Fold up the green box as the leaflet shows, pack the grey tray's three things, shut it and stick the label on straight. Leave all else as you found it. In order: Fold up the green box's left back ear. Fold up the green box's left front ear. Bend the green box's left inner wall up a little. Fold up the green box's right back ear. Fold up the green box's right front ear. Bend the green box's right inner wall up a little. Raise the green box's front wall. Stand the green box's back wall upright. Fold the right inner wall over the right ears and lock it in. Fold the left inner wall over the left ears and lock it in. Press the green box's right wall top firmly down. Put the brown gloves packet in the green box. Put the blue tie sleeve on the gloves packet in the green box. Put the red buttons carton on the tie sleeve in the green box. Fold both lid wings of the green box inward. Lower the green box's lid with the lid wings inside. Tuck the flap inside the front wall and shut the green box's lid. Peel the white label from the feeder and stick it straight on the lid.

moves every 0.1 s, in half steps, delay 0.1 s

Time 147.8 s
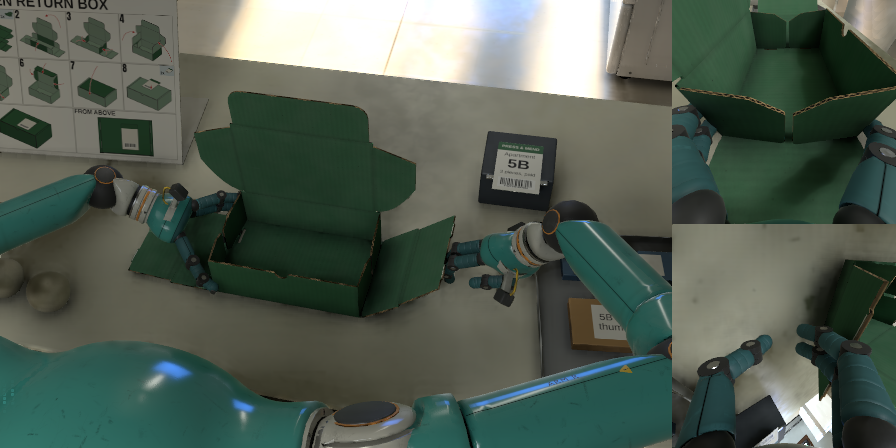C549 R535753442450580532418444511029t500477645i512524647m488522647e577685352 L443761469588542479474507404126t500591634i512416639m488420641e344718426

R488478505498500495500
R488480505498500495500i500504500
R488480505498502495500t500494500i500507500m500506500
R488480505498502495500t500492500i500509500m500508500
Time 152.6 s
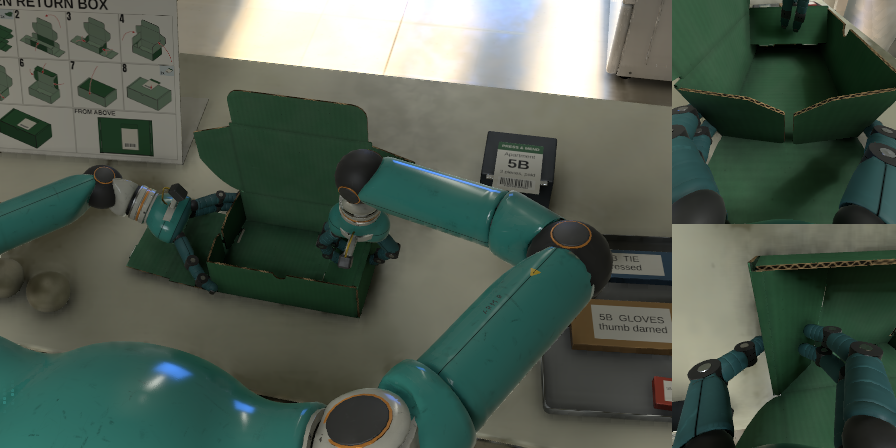C549 R494751452495597523404490524032t500475643i512527645m488522644e555685391 L443761469588542479474507404126t500592634i512415639m488420641e344718426

R489508503t500502501i500509502m500504502
Rt500500502i500508502m500507503
Rt500499501i500507501m500507502
Rt500500501i500504501m500505501
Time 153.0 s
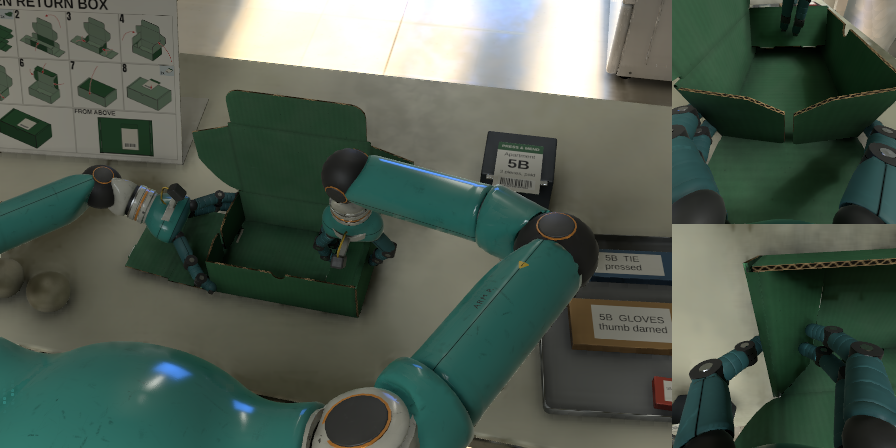C549 R493752452500598522403494525039t500472645i512532646m488525646e552684394 L442761469588542479474507404126t500592634i512415639m488420641e344718426

Rt500501500i500503500
Rt500501500i500503500
Rt500501500m500501500
R497504501500500500500t500501500
R500512500498502495500t500501500i500499500
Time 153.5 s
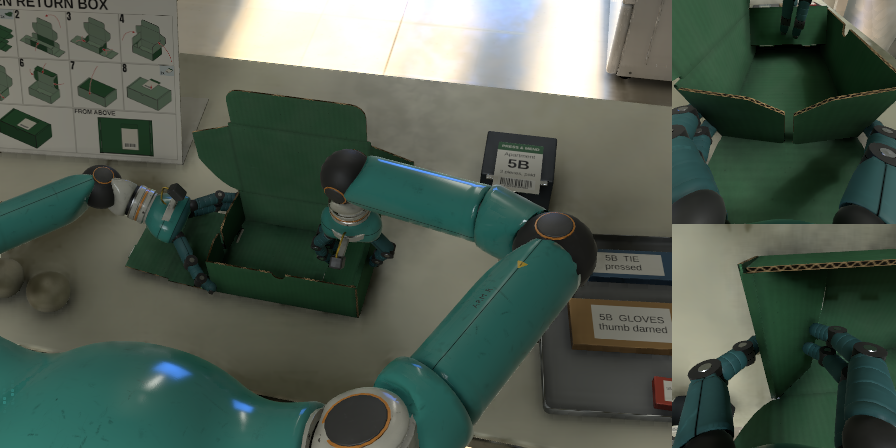C549 R492752452500598522403494525046t500469645i512536646m488529646e552685394 L442761469588542479474507404126t500592634i512415639m488420641e344718426

R502518501498502492500t500499500i500497500m500501500
R504520500498502492500i500490500
R504520500498502492500t500507499i500495500m500495500
R507518499t500506499i500498500m500496500
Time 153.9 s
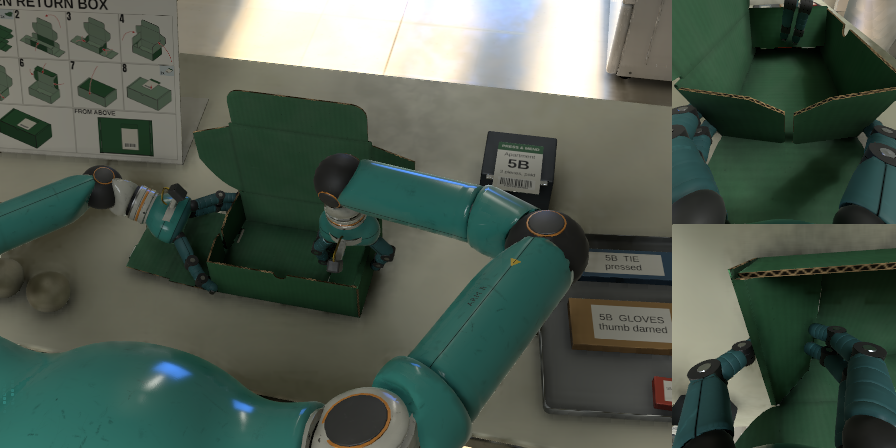C549 R493755452505598520404500526046t500468645i512533646m488530646e550686396 L443761469588542479474507404126t500592634i512415639m488420641e344718426

R507516499t500507499i500500499m500495500
R508514498t500506499i500497499m500495499
R508512498499500502500i500495499m500495499
R508510498t500505499i500496500m500494499
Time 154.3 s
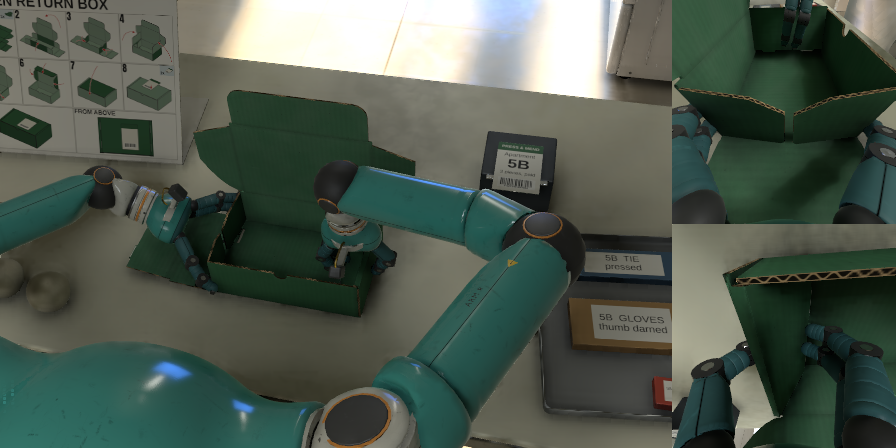C549 R494758452507598520404502527036t500475644i512530645m488526646e550687396 L443761469588542479474507404126t500592634i512415639m488420641e344718426

R507510499501498503500t500505499i500496500m500493499
R505506498500500500500t500507499i500496500
R505502498499502497500t500507499i500496500m500494500
R503498499498500495500t500507498i500495499m500493499
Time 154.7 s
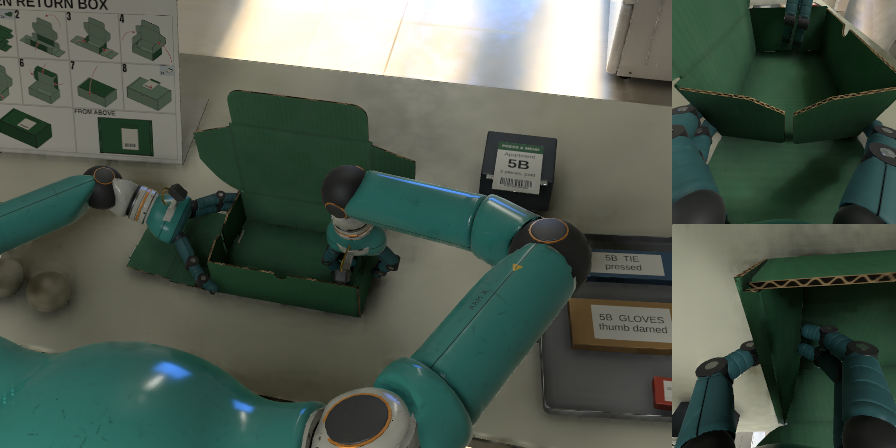C549 R496759451506598520404501527026t500480644i512525645m488522645e551688395 L443761469588542479474507404126t500592634i512415639m488420641e344718426

R502496501498500492500t500507498i500495499m500491498
R502496501498502492500t500508498i500494499m500490498
R503494499498502495500t500508497i500494499m500490497
R502494501498502495500t500509497i500494499m500490497
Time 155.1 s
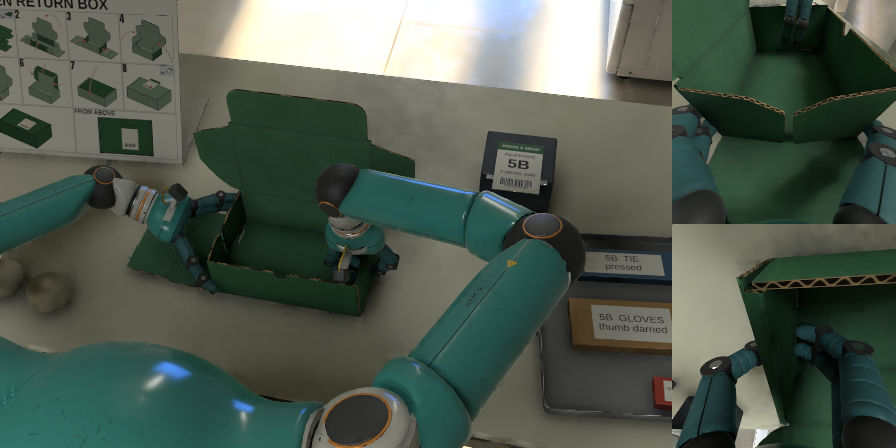C549 R497759451511598518404506527017t500485643i512520644m488518645e549687396 L443761469588542479474507404126t500592634i512415639m488420641e344718426

R502496501498502492500t500509497i500495499m500490497
R500498500t500509497i500495499m500491497
Rt500510497i500495499m500491497
Rt500511496i500495499m500491497
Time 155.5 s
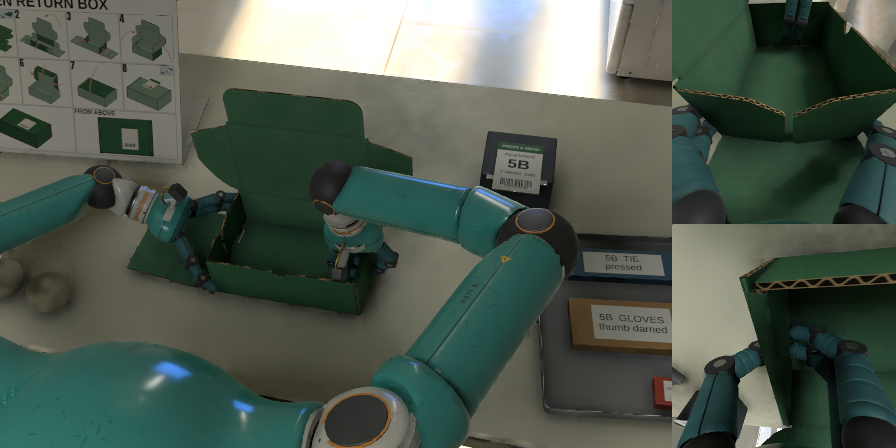C549 R497758451516597517405511528007t500489642i512514643m488512644e548686398 L443761469588542479474507404126t500592634i512415639m488420641e344718426

Rt500511496i500495499m500490497
Rt500513495i500494498m500488496
R499502502502498505500t500514494i500493498m500487495
R502504501502498508500t500515493i500492497m500486495
R504506500503498511500t500516492i500491497m500485494
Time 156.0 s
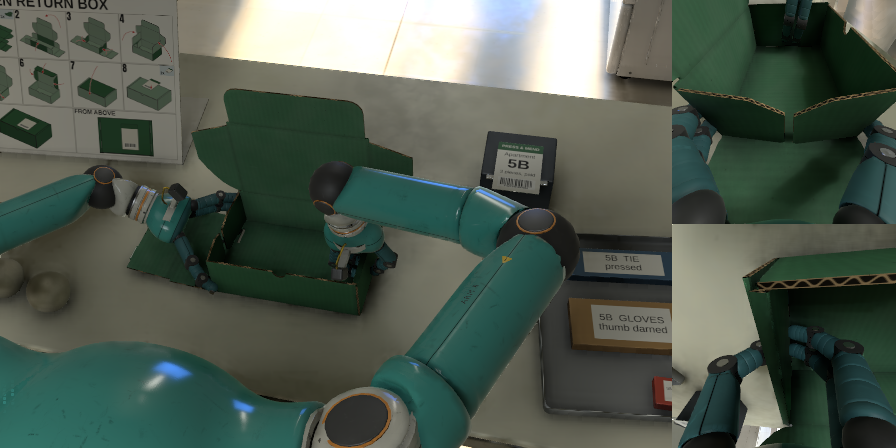C549 R497758451515597517404509528005t500490643i512512644m488511645e548687397 L443761469588542479474507404126t500592634i512415639m488420641e344718426

R503508499503498511500t500517492i500490496m500484493
R503508499501500503500i500489496m500483493
R502508501498502495500t500518491i500488495m500482492
R500508500494504485500
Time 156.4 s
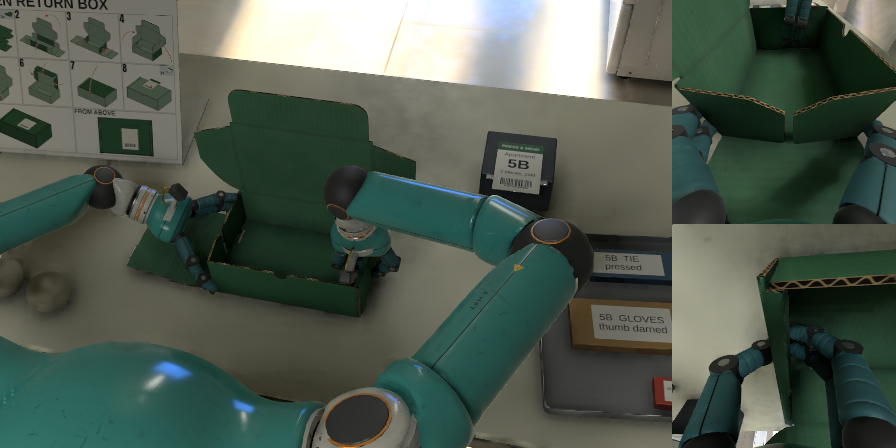C549 R498760451509598519404503527004t500491643i512512644m488512646e551688395 L443761469588542479474507404126t500592634i512415639m488420641e344718426

R499508502493506475500t500519489i500487494m500480491e458492534
R499510502492506473500
R499510502492506473500t500521488i500486494m500480491
R502510501495504481500
